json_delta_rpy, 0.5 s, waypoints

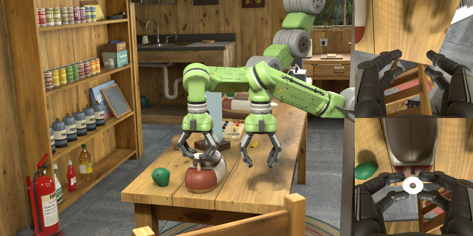R 583 -24 904, 0 0 -100, -75 66 0, 20, tips 18 -21 129, 18 15 130, -18 14 129, -18 -17 130. L 440 103 910, 2 1 -100, -89 45 -1, 43, tips 18 30 147, 18 -29 147, -18 -29 146, -18 30 147. Base. Camera 1131 1282 1375, -34 -91 -23, -93 35 -4

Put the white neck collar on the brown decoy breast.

{"right": {"position": {"x": 0.3, "y": -0.3, "z": -7.1}, "rotation": {"roll": 0.4, "pitch": -0.4, "yaw": -0.1}, "grip": 0.13, "thumb": {"thumb_x": 0.0, "thumb_y": -0.5, "thumb_z": 0.0}, "index": {"index_x": 0.0, "index_y": -2.9, "index_z": -1.1}, "middle": {"middle_x": 0.0, "middle_y": -2.0, "middle_z": -1.0}, "ring": {"ring_x": 0.0, "ring_y": 5.2, "ring_z": -2.1}}, "left": {"position": {"x": -0.1, "y": -0.3, "z": 0.1}, "rotation": {"roll": 0.1, "pitch": -0.1, "yaw": -0.5}, "index": {"index_x": 0.0, "index_y": 0.8, "index_z": -0.9}, "middle": {"middle_x": 0.0, "middle_y": 0.4, "middle_z": -0.5}, "ring": {"ring_x": 0.0, "ring_y": -0.1, "ring_z": 0.1}}, "base": {"forward": 0.0, "left": 0.2, "turn_left": 0.0}}
